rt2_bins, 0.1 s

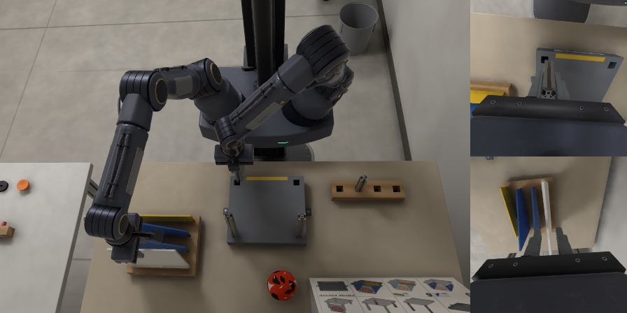R 594 -317 1108, 0 0 -100, 100 0 0, 27. L 311 -86 989, 0 0 -100, 0 100 0, 20. Base. Camera 821 32 2072, -45 -10 -89, -4 99 -9

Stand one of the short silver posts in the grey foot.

0 128 128 128 128 128 128 193 128 126 122 128 128 128 235 128 128 128
